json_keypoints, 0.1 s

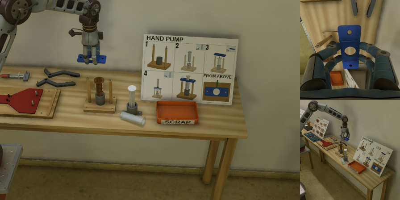R 795 -349 188, 0 -1 -100, 100 -2 0, 41, tips 18 -28 146, 18 29 146, -18 29 146, -18 -28 146. Base. Camera -586 -608 1228, 73 0 -68, 3 -100 4
{"arm": {"points": [795.1, -348.7, 307.6, 764.4, -348.9, 187.6, 825.3, -350.0, 187.5], "thumb": [18.4, -28.0, 145.6], "index": [18.4, 28.9, 145.9], "middle": [-18.4, 29.3, 146.0], "ring": [-18.4, -27.7, 145.7]}, "base": [0.0, 0.0, 0.000]}

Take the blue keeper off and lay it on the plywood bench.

{"arm": {"points": [811.1, -343.1, 257.6, 788.5, -343.4, 137.5, 834.4, -344.3, 137.6], "thumb": [18.4, 5.0, 130.7], "index": [18.4, -18.1, 120.9], "middle": [-18.4, -18.7, 121.0], "ring": [-18.4, 17.4, 121.7]}, "base": [0.1, 0.0, 0.000]}
